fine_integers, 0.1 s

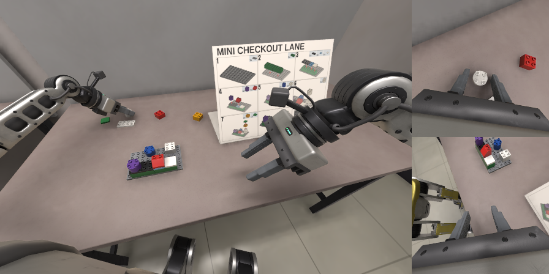R 307 -50 107, -12 58 -81, 98 20 0, 48. L 541 434 23, 59 -26 -77, -40 -92 0, 48. Base. Camera 119 15 372, 68 13 -72, 19 -98 0
30719,-5023,10654,-16448,-20123,-5327,4801,54143,43446,2299,27671,-5742,10062,4828,0,0,0

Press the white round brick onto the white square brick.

30722,-5023,10650,-16450,-20122,-5327,4801,54144,43448,2322,27674,-5738,10062,4879,1,-2,-1
